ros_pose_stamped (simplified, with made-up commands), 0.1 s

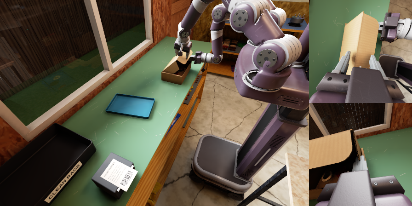R 481 -277 94, 98 -3 -19, -4 -100 -2, 2. L 474 -141 180, 14 -46 -88, -99 0 -16, 60. Base. Camera 203 791 648, 34 -65 -68, -90 -44 -4
right_pose: {position: {x: 0.4809, y: -0.2772, z: 0.0944}, orientation: {x: 0.772, y: -0.020, z: 0.635, w: 0.003}}
right_gripper: {position: 0.0019}
left_pose: {position: {x: 0.4741, y: -0.1412, z: 0.1801}, orientation: {x: 0.672, y: -0.697, z: 0.222, w: 0.114}}
left_gripper: {position: 0.0601}
base: {forward: 0.0000, left: 0.0000, turn_left: 0.000}

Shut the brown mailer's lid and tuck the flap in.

right_pose: {position: {x: 0.4806, y: -0.2779, z: 0.0947}, orientation: {x: 0.772, y: -0.023, z: 0.636, w: 0.003}}
right_gripper: {position: 0.0032}
left_pose: {position: {x: 0.4735, y: -0.1403, z: 0.1787}, orientation: {x: 0.673, y: -0.697, z: 0.221, w: 0.116}}
